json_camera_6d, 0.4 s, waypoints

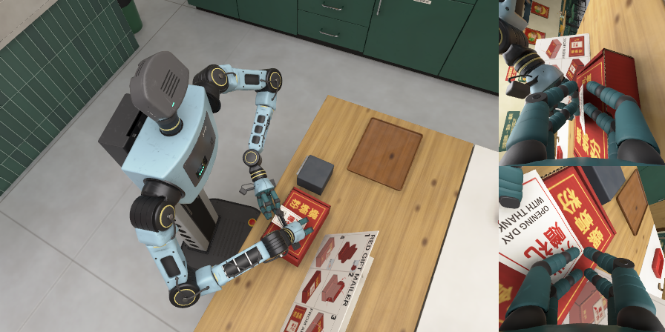R 197 220 1237, 54 -9 84, 73 -45 -52, 4, tips 18 -10 131, 19 10 131, -19 11 131, -19 -6 130. L 86 176 1251, 33 92 -21, -21 29 93, 12, tips 18 14 131, 19 -14 131, -19 -14 131, -19 10 129. Base. Camera 2088, -11 -48 -87
{"right": {"position": [0.197, 0.220, 1.237], "rotation": [-0.429, -0.886, 0.176, 0.725, -0.454, -0.518], "gripper": 0.004, "thumb": [0.018, -0.010, 0.131], "index": [0.019, 0.010, 0.131], "middle": [-0.019, 0.011, 0.131], "ring": [-0.019, -0.006, 0.130]}, "left": {"position": [0.086, 0.176, 1.251], "rotation": [-0.918, 0.266, -0.295, -0.214, 0.294, 0.931], "gripper": 0.012, "thumb": [0.018, 0.014, 0.131], "index": [0.019, -0.014, 0.131], "middle": [-0.019, -0.014, 0.131], "ring": [-0.019, 0.010, 0.129]}, "base": [0.000, 0.000, 0.000]}

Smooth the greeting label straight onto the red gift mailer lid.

{"right": {"position": [0.197, 0.223, 1.243], "rotation": [-0.427, -0.889, 0.165, 0.733, -0.447, -0.513], "gripper": 0.004, "thumb": [0.018, -0.010, 0.131], "index": [0.019, 0.010, 0.131], "middle": [-0.019, 0.010, 0.131], "ring": [-0.019, -0.038, 0.136]}, "left": {"position": [0.087, 0.176, 1.251], "rotation": [-0.918, 0.263, -0.297, -0.217, 0.292, 0.931], "gripper": 0.012, "thumb": [0.018, 0.014, 0.131], "index": [0.019, -0.015, 0.131], "middle": [-0.019, -0.014, 0.131], "ring": [-0.019, 0.011, 0.130]}, "base": [0.000, 0.000, 0.000]}
